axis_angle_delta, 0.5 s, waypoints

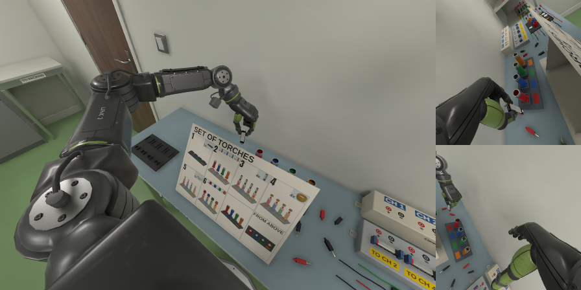R 489 -129 532, -1 -1 -100, 86 50 -1, 96, tips 15 -12 123, 21 106 124, 4 106 125, -13 107 122, -28 104 102. L 509 251 201, 2 0 -100, -33 94 -1, 4, tips 16 -32 124, 17 -59 126, 7 -45 63, -10 -43 56, -22 -42 51. Base. Head 38 47. Camera 87 50 620, 54 42 -73, 62 -79 0

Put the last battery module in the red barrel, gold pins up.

right position: 0.0 -0.2 0.0; rotation: 0.93 0.37 -0.02 0.1
left position: 2.5 -7.7 -1.4; rotation: -0.01 -0.02 -1.00 20.5; gripper: 0.0; thumb: 0.2 -1.4 -0.4; index: 0.1 1.4 -0.5; middle: 0.0 0.0 0.0; ring: 0.0 0.0 0.0; little: 0.1 0.0 0.0
base: 0.0 0.0 0.0
